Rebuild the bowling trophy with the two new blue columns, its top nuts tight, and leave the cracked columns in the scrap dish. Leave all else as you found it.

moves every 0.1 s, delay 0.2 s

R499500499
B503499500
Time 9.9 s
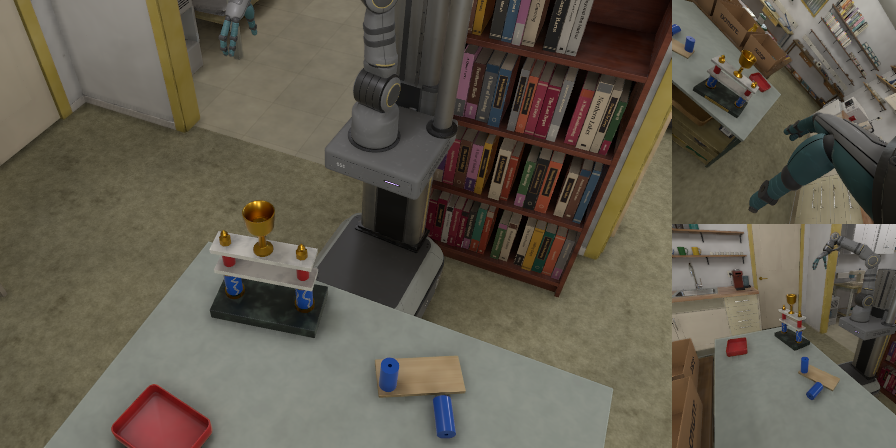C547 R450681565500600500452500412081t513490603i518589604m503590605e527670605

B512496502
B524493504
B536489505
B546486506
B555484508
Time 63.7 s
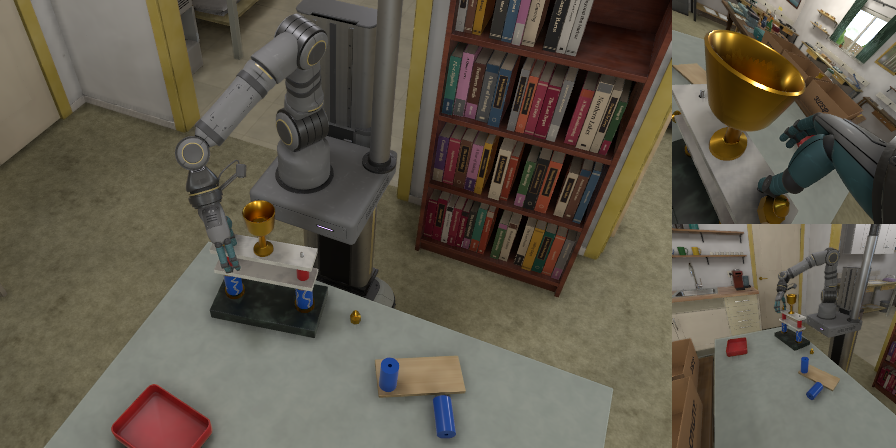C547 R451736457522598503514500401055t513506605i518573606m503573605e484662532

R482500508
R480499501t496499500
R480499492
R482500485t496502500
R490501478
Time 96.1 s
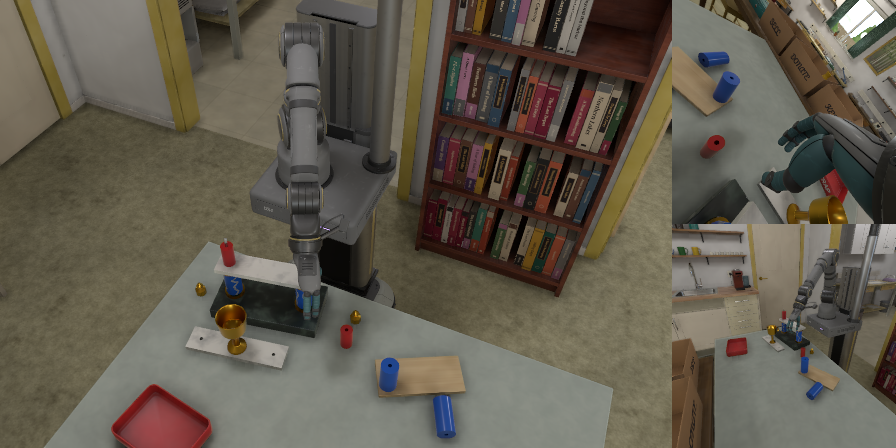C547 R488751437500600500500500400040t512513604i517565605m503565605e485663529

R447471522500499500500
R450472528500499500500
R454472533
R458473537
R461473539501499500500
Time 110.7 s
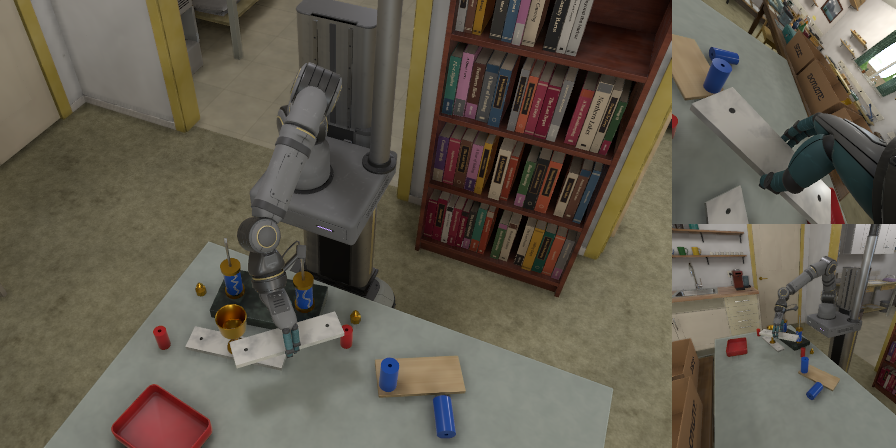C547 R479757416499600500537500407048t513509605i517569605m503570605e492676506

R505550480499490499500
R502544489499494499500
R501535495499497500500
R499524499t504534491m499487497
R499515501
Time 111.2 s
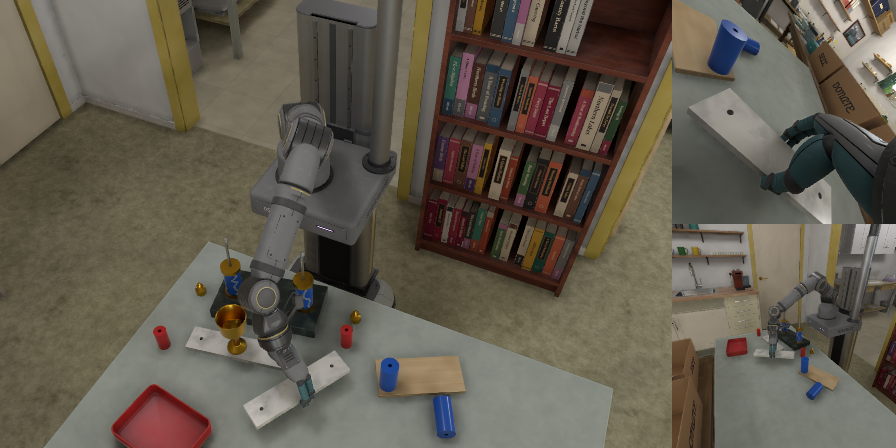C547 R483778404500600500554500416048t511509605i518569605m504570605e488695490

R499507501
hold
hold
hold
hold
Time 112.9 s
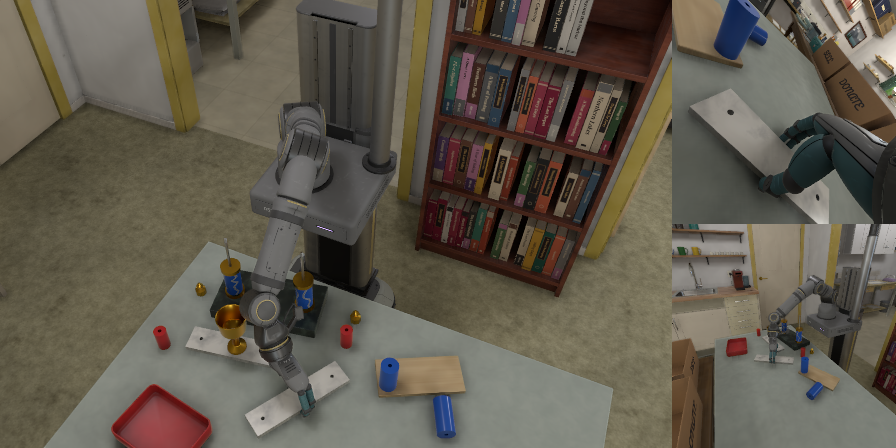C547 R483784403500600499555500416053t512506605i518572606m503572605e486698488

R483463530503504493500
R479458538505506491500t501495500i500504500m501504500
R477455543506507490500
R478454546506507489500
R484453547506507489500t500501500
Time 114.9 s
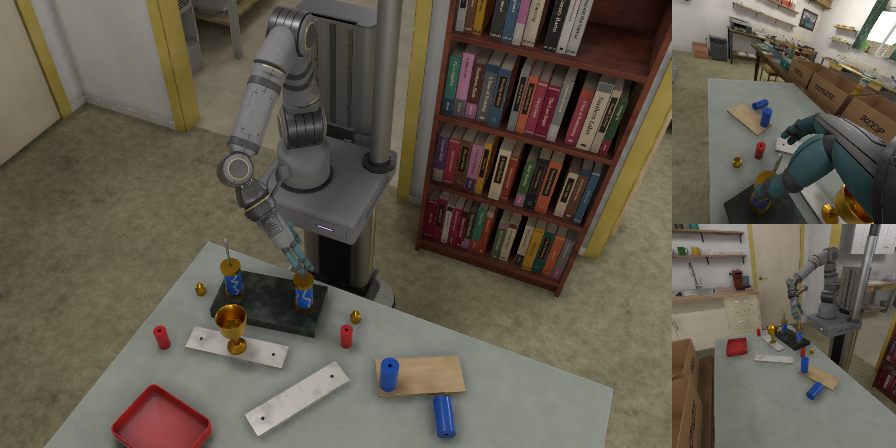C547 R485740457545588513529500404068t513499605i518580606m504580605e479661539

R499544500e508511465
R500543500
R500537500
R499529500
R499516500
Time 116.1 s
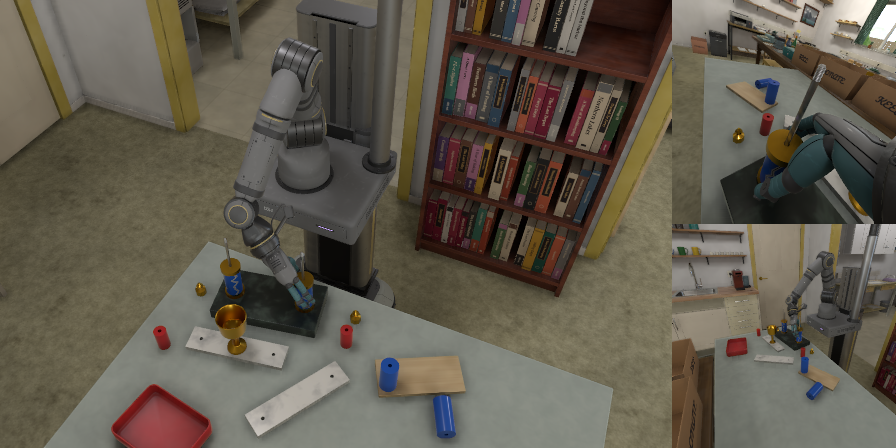C547 R485765457545588513529500404068t513499605i518580606m504580605e483667518

Rt500503500i500496500m500495500
Rt500503500m500495500
Rt500503500i500496500m500495500
Rt500503500i500496500m500495500
Rt500504500i500496500m500495500
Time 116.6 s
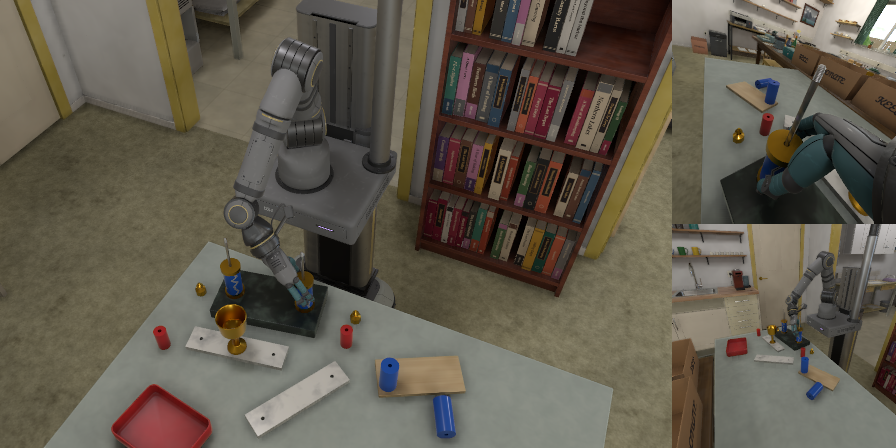C547 R485765457545588513529500404056t513504605i518573606m504572605e483667518

Ri500496500m500495500
Rt500504500i500496500m500495500
Rt500504500i500496500m500495500
Rt500504500i500495500m500494500
Rt500504500i500495500m500494500
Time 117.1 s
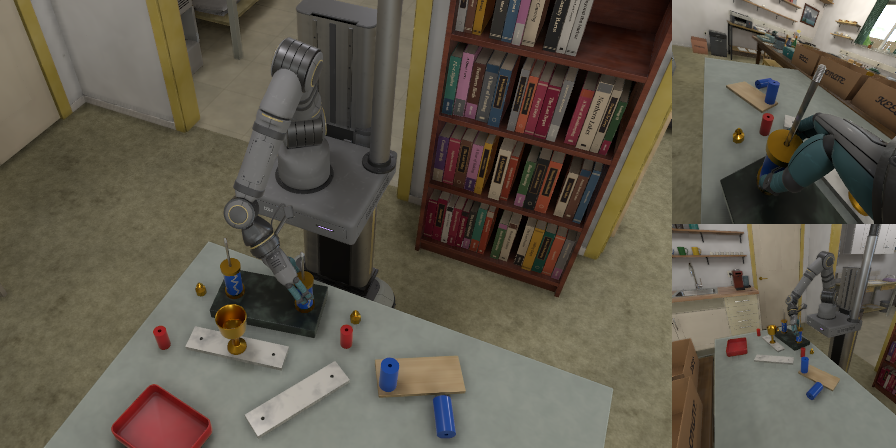C547 R485765457545588513529500404044t513509605i518568606m504564606e483667518

Rt500504500i500494500m500494500
Rt500505500i500494500m500499500
Rt500505500i500494500
Rt500505500i500494500
Rt500505499i500499499
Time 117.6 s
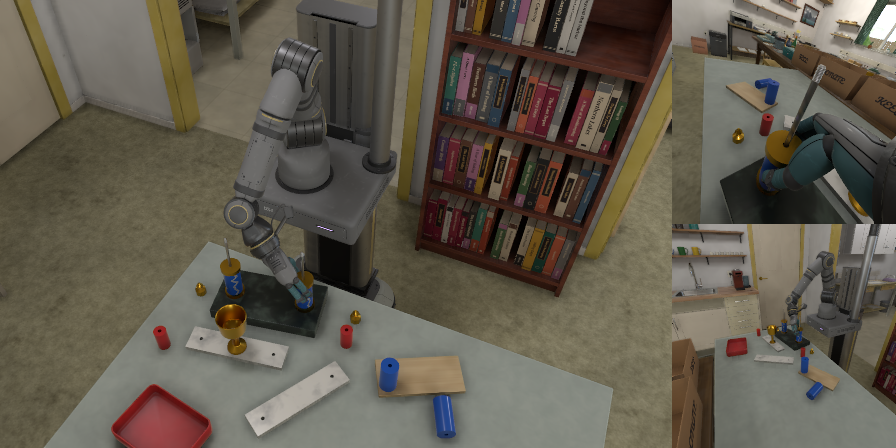C547 R485765457545588513529500404032t513515605i518560606m504560606e483667518

Ri500495499m500496499
Rt501509498i499492498m500494498
Rt501513497i499489497m500493498
hold
R499494500t501514497
R499485500m500494498
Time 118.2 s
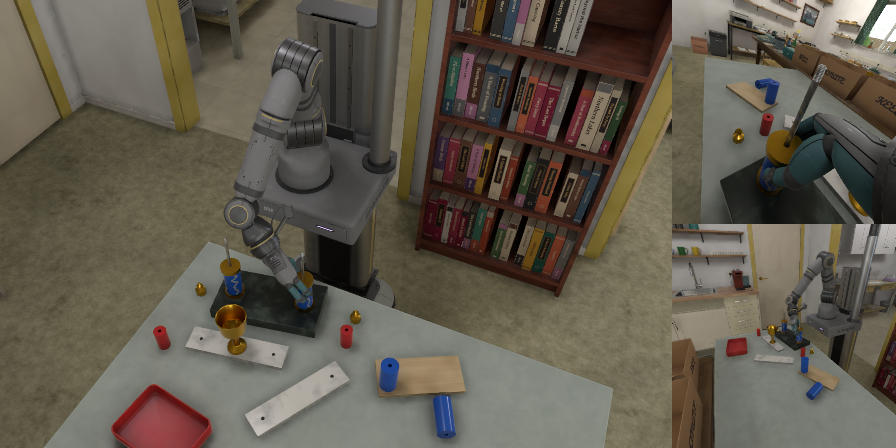C547 R485765457545588513529500404028t513518604i518558605m504559605e483667518

R499474500
R499464501
R498458500
R498455500500500499500
R498455500
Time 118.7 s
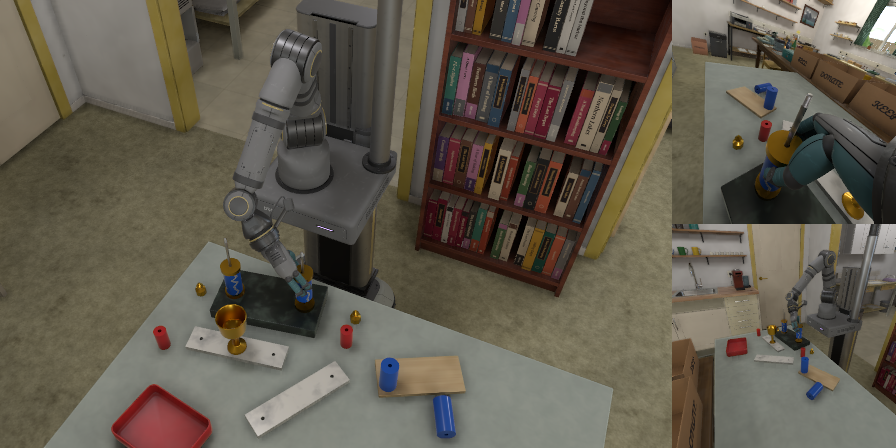C547 R485758457544589513529500404028t513518604i518557605m503559605e482664525

R499455501
R499456501
R499456500
R498455500
R499455500
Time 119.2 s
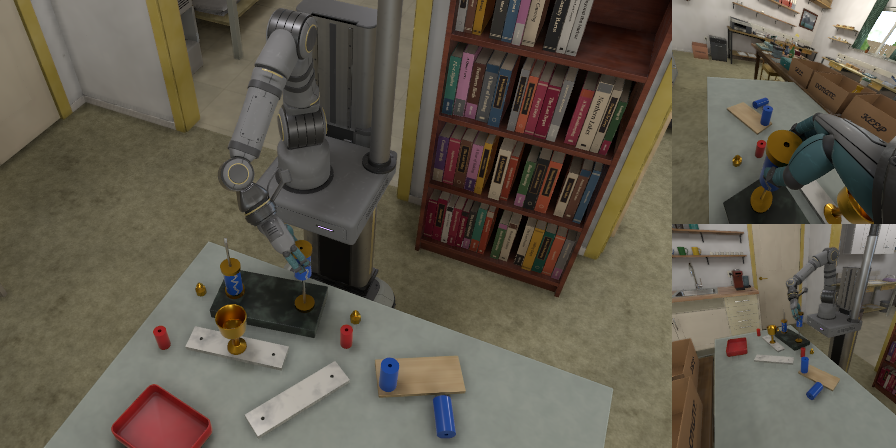C547 R485738457545588513529500404028t513518604i518557605m503559605e479661539

R498455499500501500500
R496455496500503500500
R490462490500506500500
R485474482501509500500
R478492473501512500500
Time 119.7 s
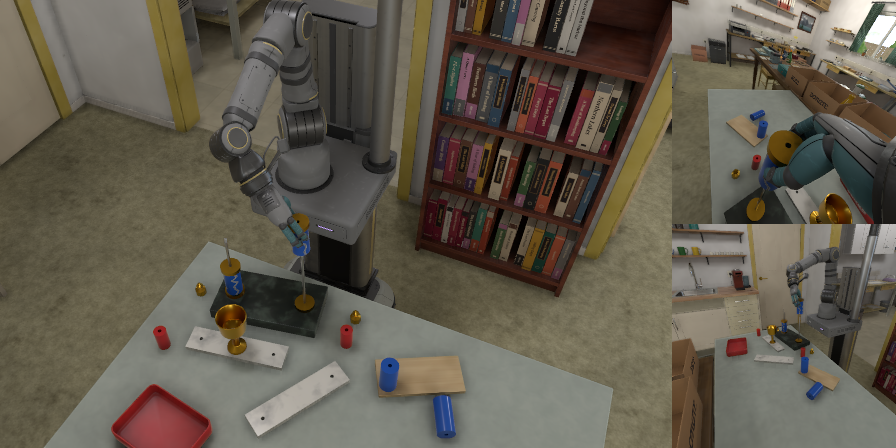C547 R484719457545588512527500404028t513518604i518557605m503559605e478660547

R471509465500516500500
R466521459500518500500
R464528456500519501500
R463532455500519501500
R463533456500519501500t499514497e506514454
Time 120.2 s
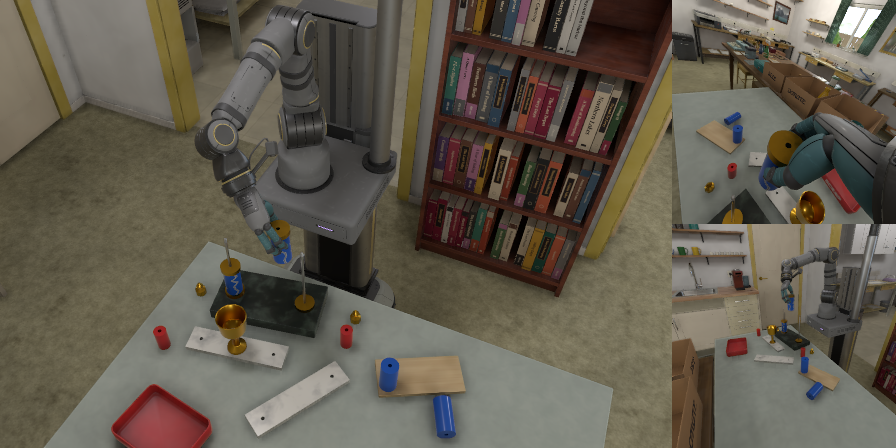C547 R475716445547588504508501400028t513518604i518557605m503559605e479661539

R463533456499519501500e505518454
R463533456499519501500
R463533456499520502500
R463533456500520501500
R464533455500520501500
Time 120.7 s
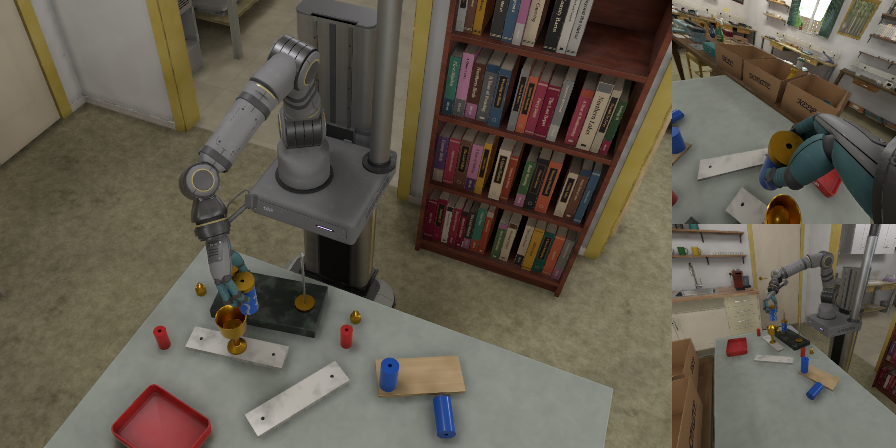C547 R459730425545589492480501402028t512518604i518557605m503559605e481667518

R464533455500519501500
R464532455499519501500
R463532456499520501500
R465533457499519501500
R467534459500518502500
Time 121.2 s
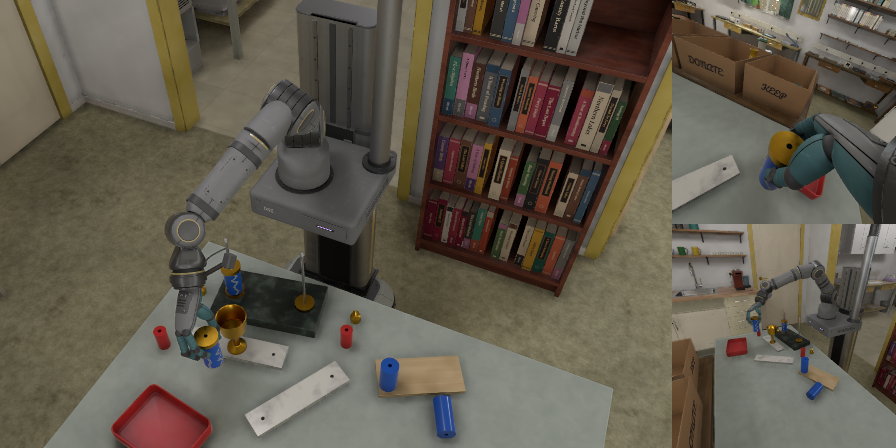C547 R443744404540590480453502412028t512518604i518557605m503559605e478682499

R473538467500515501500t502514497i500491498
R482543478499510501500
R491544489
R496539496499502500500
R499530499e499517495
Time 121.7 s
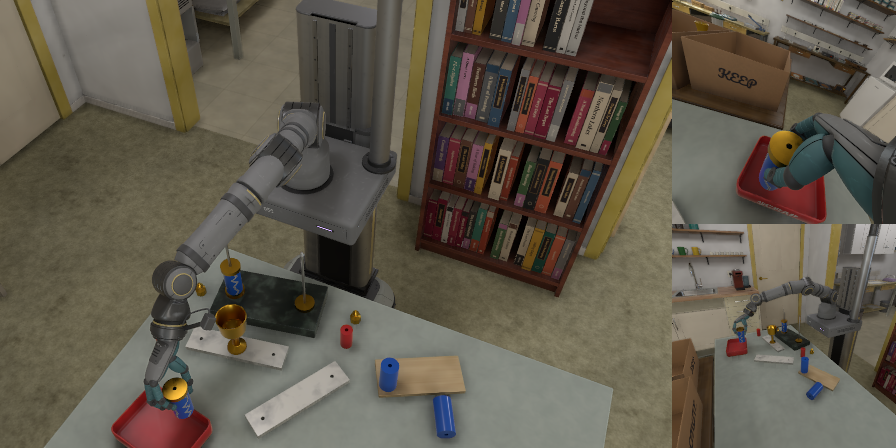C547 R430760388533590472433501426028t512518604i518557605m503559605e472703487

R499523500500501500500
R499514500
R499507500
hold
hold
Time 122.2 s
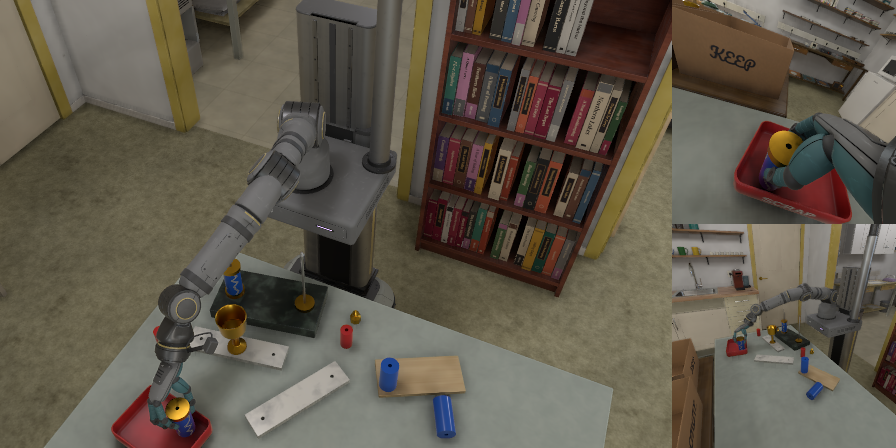C547 R429774387532590471431501427028t512518604i518557605m503559605e471711485

R500500501t501511498i499493499m500496499
Rt500504500i500498500m500498500
Rt500499500i500501500m500501500
R500498500t500499500
R500491500t500499500i500502500m500502500
R500481500t500498500i500502500m500503500
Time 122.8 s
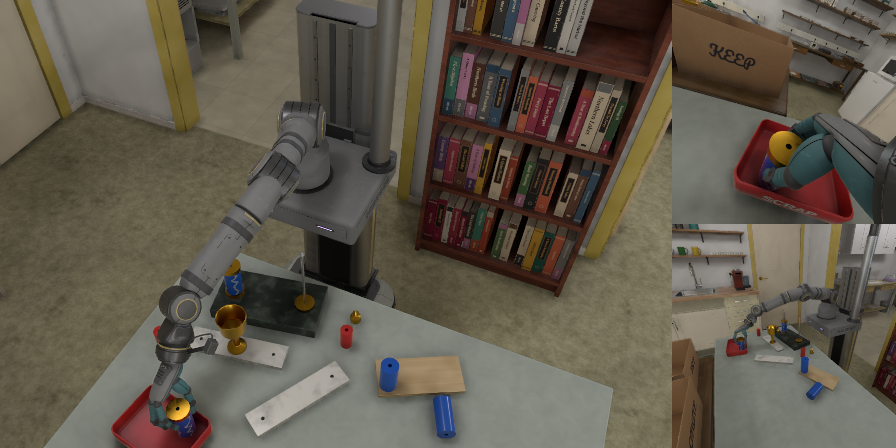C547 R429774387532590471431500427029t513516605i518558606m503559606e471711485

R500467500t500495500i500507500m500506500
R501459501t500490500i500512500m500511500
R508460503500498500500t500489500i500514500m500512500
R518468505500497500500t500493500
R532480508500495500500
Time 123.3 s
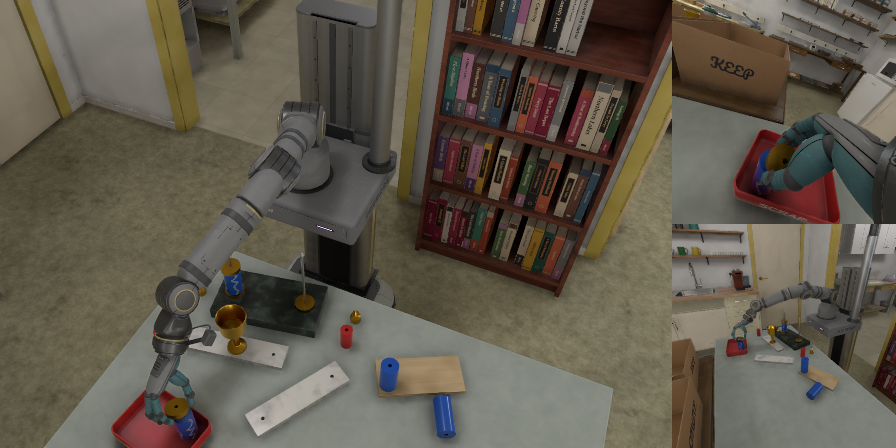C547 R429765387532590471431501427042t513511605i518565606m503566606e471707486

R545491511500493500500
R554498513500492500500i499500500
R558501514500491500500e531474515
R560502515500491500500
R561502515501490500500
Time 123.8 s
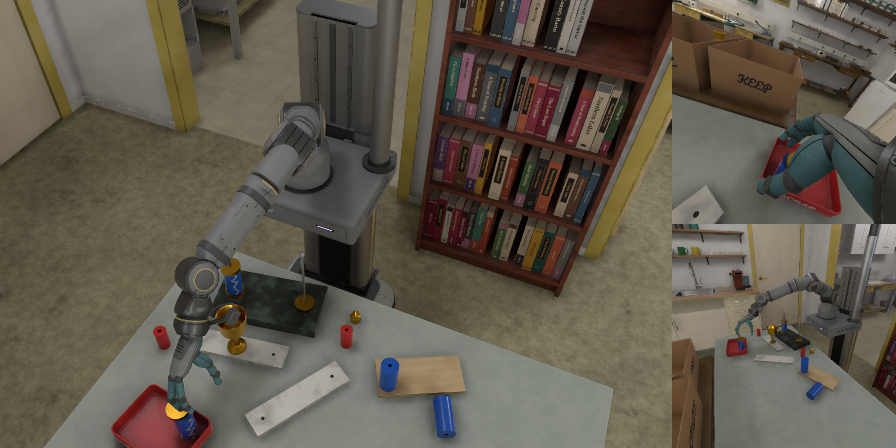C547 R444756390534590473437500422058t513504605i518575606m503575605e481695490

R561502515501490500500
R560502514501490500500
R560502514500491500500
R560502514500491500500
R560502515500491500500
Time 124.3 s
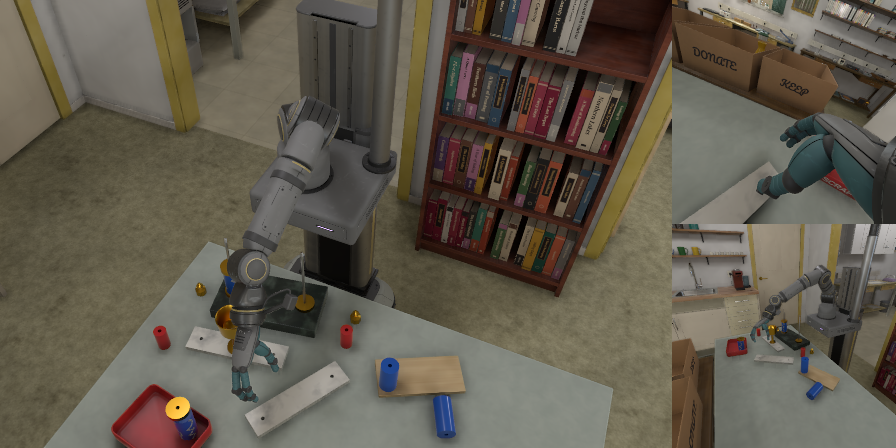C547 R471757397537590478449500414058t513504605i517574606m503575605e492685497

R560502515500491500500
R560501515500490500500e520494513
R560502515501490500500e521497512
R561501514501490500500
R559502514500491500500
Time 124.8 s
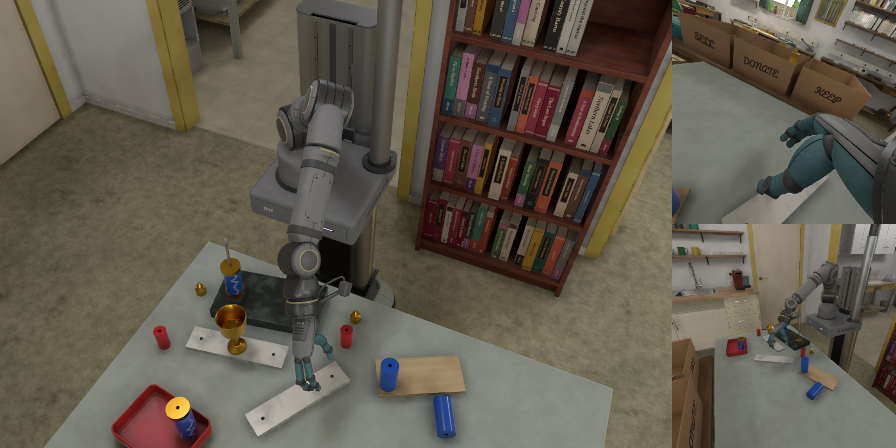C547 R498758403539590483462500408058t513504605i517574606m503575605e499680504

R554501513500492500500
R546502511500493500500
R532505508500495499500
R518508504
R506507502
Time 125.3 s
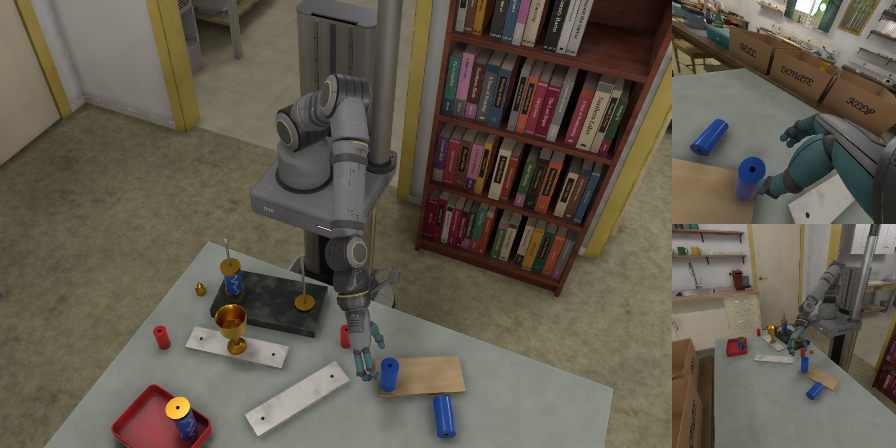C547 R524759409541591489474500403058t513504605i517574606m503575605e507680509

hold
hold
R499499500
hold
R499500500t500501500i500499500m500497500
R499507500i500501500m500499500
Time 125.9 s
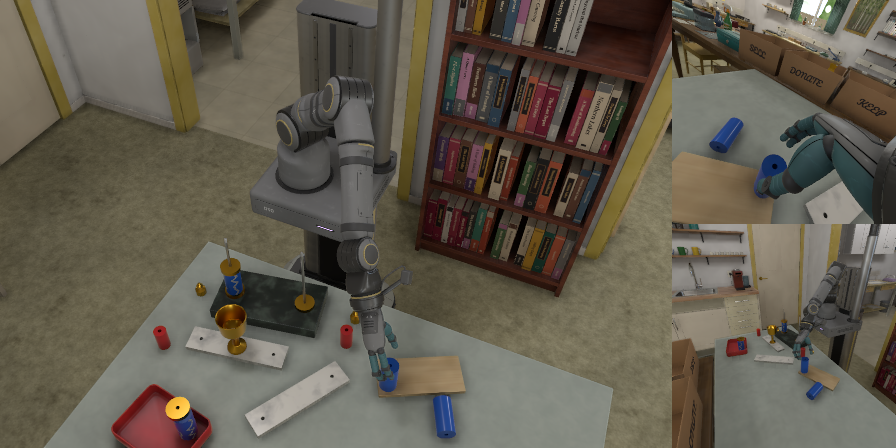C547 R529762410542590490477500403058t513504605i517574606m503575605e508680508

R499515500500500501500t500506500i500497500m500498500
R499522500t500503500m500498500
R499524500t500503500i500498500
R499524500t500500499e491508487
R499521501t500502500i500499500
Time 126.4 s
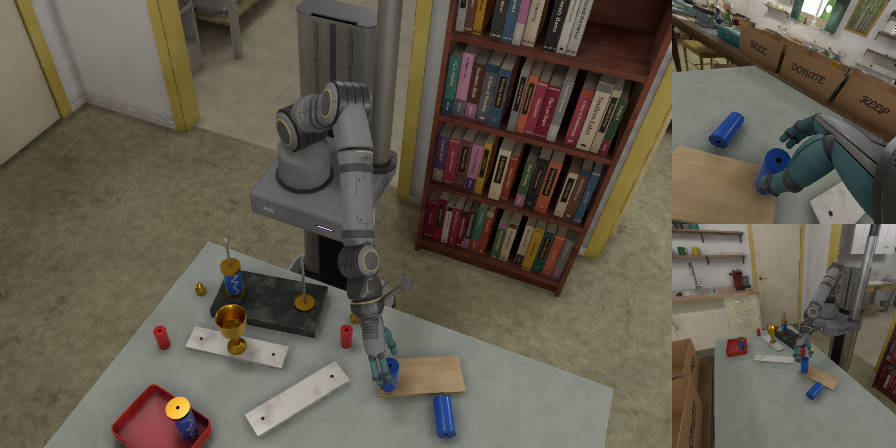C547 R529767410541591490477500403052t513508605i517572606m503572606e507682506

R499514501t500499500
Rt500499500
hold
hold
Rt500503500i500498500m500497500
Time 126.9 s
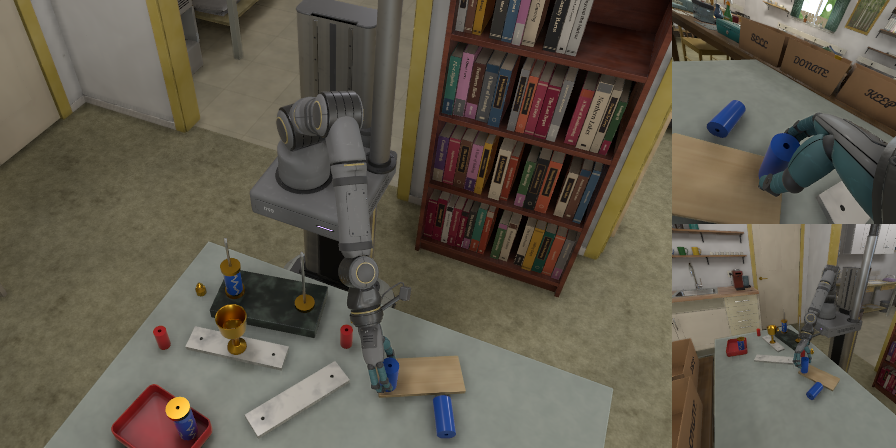C547 R529774410541591490477500403051t513508605i517571606m503571606e503684502

Rt500505500i500496500m500495500
Rt500505500m500495500
Rt500505500i500496500m500495500
Rt500504500i500495500m500494500
Rt500504500i500495500m500494500
Rt500504500i500494500m500494500
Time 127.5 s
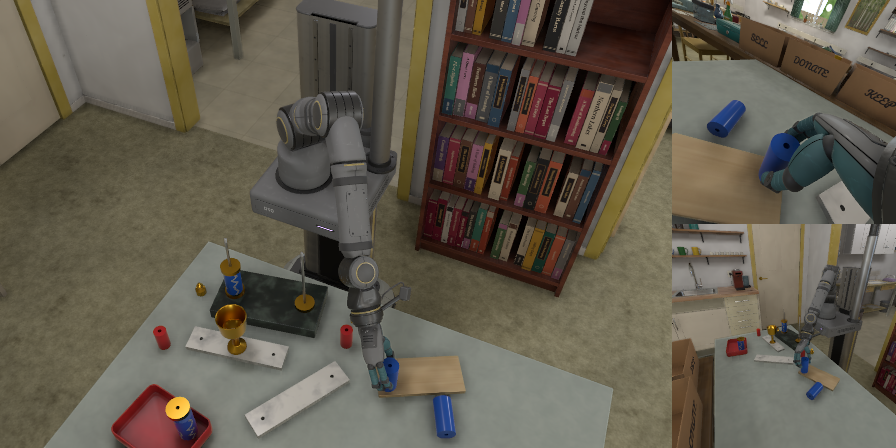C547 R529774410541591490477500403040t513513604i517567606m503565606e503684502

Rt500504500i500494500m500494500
Rt500501500i500494500m500497500
Rt500499500i500493500m500500499
Rt500501500i500498500m500498499
Rt500508499i500496499m500496499
